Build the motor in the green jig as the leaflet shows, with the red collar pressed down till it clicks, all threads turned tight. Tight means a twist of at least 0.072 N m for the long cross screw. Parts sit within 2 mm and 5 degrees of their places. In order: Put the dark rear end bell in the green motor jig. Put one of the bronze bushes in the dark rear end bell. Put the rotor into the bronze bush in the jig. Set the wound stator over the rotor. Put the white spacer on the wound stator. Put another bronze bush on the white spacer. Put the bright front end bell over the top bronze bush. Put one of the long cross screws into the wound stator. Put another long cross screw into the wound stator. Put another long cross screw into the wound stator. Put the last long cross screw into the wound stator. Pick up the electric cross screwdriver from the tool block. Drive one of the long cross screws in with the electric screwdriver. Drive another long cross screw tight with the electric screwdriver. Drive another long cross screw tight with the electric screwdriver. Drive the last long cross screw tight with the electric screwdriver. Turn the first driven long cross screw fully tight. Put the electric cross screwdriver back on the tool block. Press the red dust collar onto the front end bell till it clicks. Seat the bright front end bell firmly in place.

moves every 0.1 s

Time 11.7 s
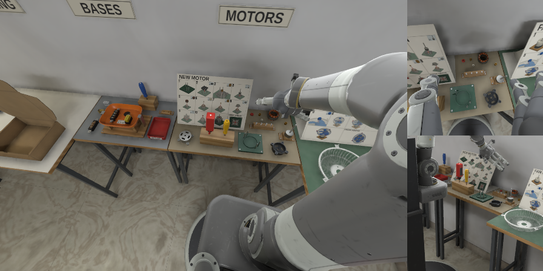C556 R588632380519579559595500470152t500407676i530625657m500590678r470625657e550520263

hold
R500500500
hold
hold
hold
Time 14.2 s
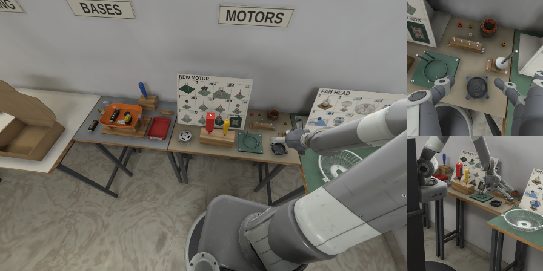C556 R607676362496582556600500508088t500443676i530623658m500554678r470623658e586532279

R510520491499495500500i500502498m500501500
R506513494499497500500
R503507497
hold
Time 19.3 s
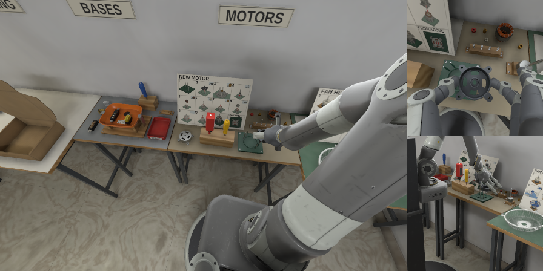C556 R583673368502583556600500496067t500453676i530598675m500543678r470595676e569528285

R472502508500504500500e479499510
R475504507500504500500
R477509507500504500500
R482515505500504500500
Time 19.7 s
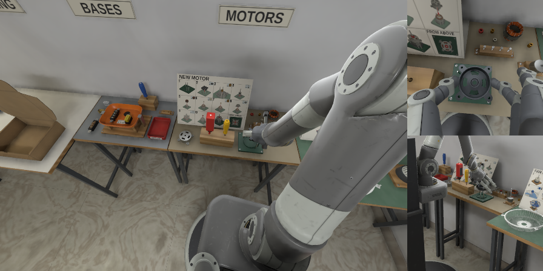C556 R572676371506583556600500490067t500453676i530598675m500543678r470595676e560529291

R491515503500503500500
R498511500500502500500e490506515
R500506499e493503509
Re498501503
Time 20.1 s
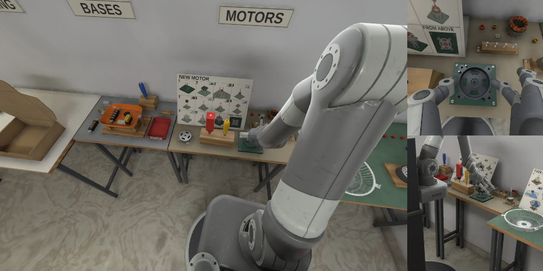C556 R571681371507583556599500488067t500453676i530598675m500543678r470595676e556531298

R501500500
hold
hold
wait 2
R499500500
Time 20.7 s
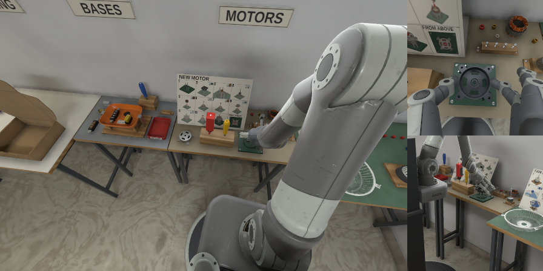C556 R571681371507583556599500488067t500453676i530598675m500543678r470595676e556531298

R499501501499501500500
R499503501
R499504501e495503505
R500504500e494503506
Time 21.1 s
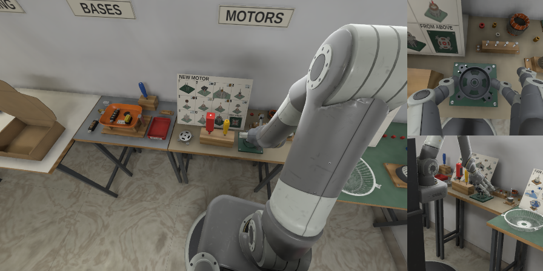C556 R570682372508583555599500487067t500453676i530598675m500543678r470595676e554532300

R500504500e495503506
R501505499e495504507
R500506500e495504507
R500505500e496504507
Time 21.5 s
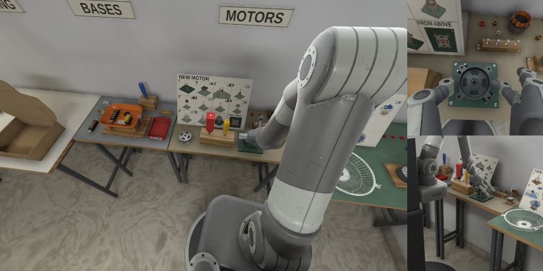C556 R570685372507583555599500487067t500453676i530598675m500543678r470595676e552534303

R500505500e495504506
R500505499e495504507
R500505499e495504507
R500505500e495504507
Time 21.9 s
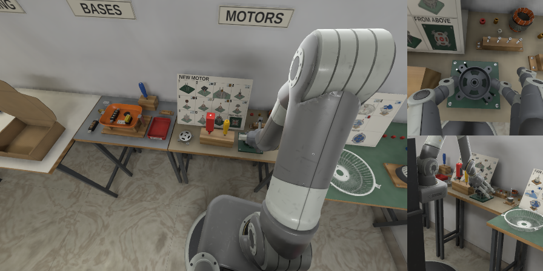C556 R570687371508583555599500487067t500453676i530598675m500543678r470595676e550536306

R500505500e495505506
R500505500e494505506
R500505499e494505507
R500505500e494505507
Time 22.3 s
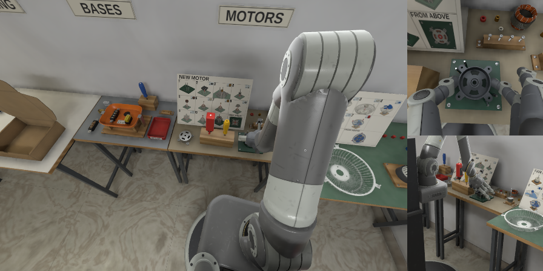C556 R570689372507583555599500487067t500453676i530598675m500543678r470595676e548538309

R500505500e494505507
R500505500e494505506
R500505500e493505506
R500504499e495504505
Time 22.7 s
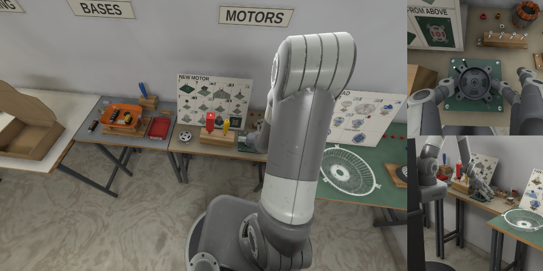C556 R570692372507583555599500487067t500453676i530598675m500543678r470595676e545540312

Re497502502
hold
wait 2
R501500500
hold
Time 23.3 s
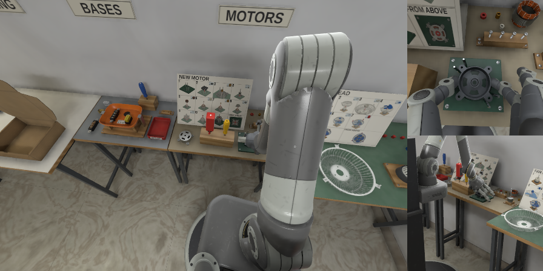C556 R570692371508583555599500487067t500453676i530598675m500543678r470595676e544540312

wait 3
Rt500505499m500492499
R500499501t500501500m500499500
Rt500498500m500501500
R500498500t500497500m500502500
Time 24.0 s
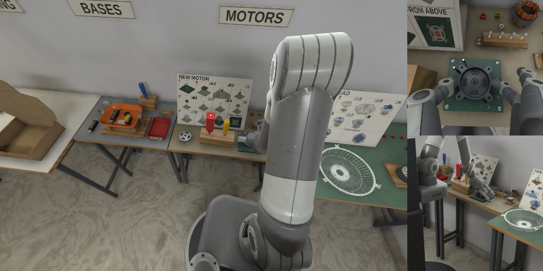C556 R570692372508583555599500487069t500452676i530598675m500545678r470595676e545540312

R500495499t500496500m500503500
R500491499t500493500i500508496m500508500r500509496
R500485500t500495500i500515491m500507500r500519490
R500479501i500519487r500520488
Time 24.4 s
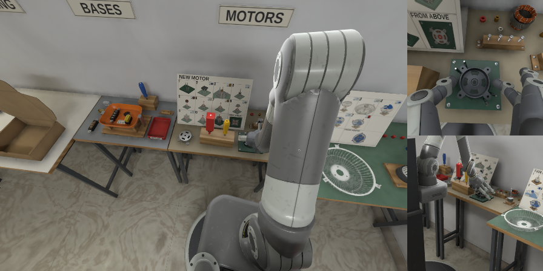C556 R570688371508583555599500487081t500446676i530606672m500551678r470604672e545537308

R500476500i500516488r500516489
R500477500i500512491r500512491
R500483500i500507494r500509493
R500490500
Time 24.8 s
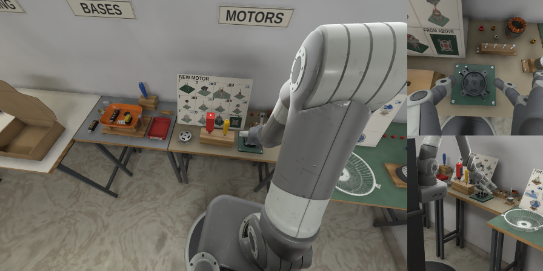C556 R570678372508583555599500487083t500446676i530622659m500552678r470623659e546531297

R500495501i500502498r500502498
hold
R500500500i500501499
Rr500503497
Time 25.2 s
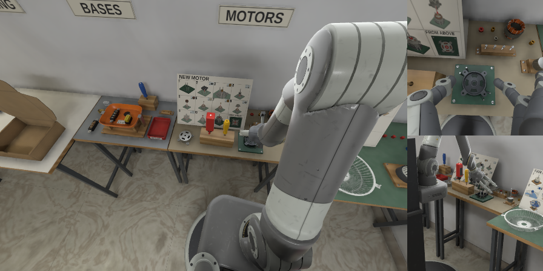C556 R570677372508583555599500487083t500446676i530624657m500552678r470622659e547530296

hold
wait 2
R500495501499499500500t500508500m500492500r500502498
R501491502498498500500t500512500m500488500
R503491503497497500500t500512500m500488500
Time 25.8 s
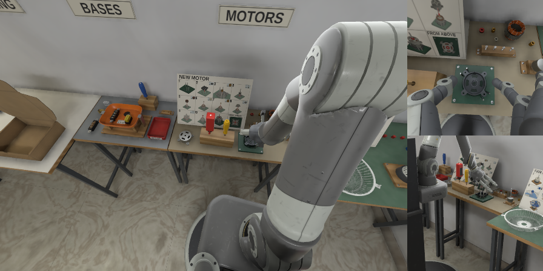C556 R571675372507584554599500488072t500451676i530624657m500546678r470621660e548529294

R504494505497497500500t500512500m500488500r500503497
R505496507497497500500t500512500m500488500
R505496506497497501500t500512500m500488500
R506495507497498500500t500512500m500488500
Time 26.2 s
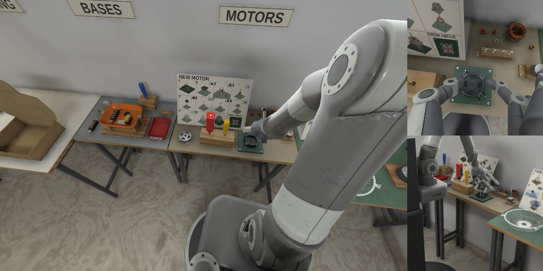C556 R572673374505586551600499492047t500463676i530624657m500533678r470621660e556528291

R506497507497498500500t500502499m500497499
R505499508498498500500t500505499i500497503m500492498r500502498
R507500508498498500500t500502500i500501500m500499500r500504496
R506501508498498500500t500504499i500499501m500495499r500503497
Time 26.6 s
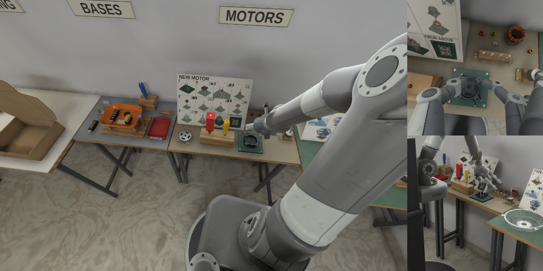C556 R575672378504588547600498496030t500471675i530624658m500524677r470620661e568530289

R506500508498498500500t500502500i500501499m500500501r500505496
R505500507498498500500m500498500
R506500507498498500500t500505499i500499500m500493498r500502498
R505501508t500499500i500503497m500500501r500503497e516507502
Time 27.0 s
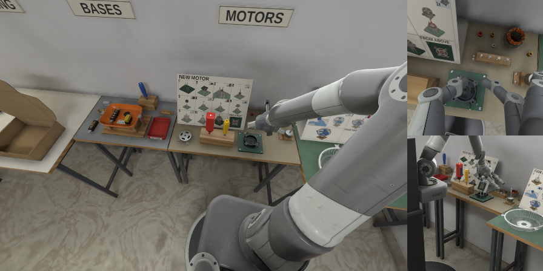C556 R578672381503590544600498499025t500473675i530621660m500521677r470622660e579533289

R507501510498498500500t500503499i500502498m500496499r500501499e516508503
R514504519495495500500t500499501i500505495m500502501r500504496e533519508
R524507531493493500500t500501501i500503497m500503501r500505496
R530510537491493500500t500500501
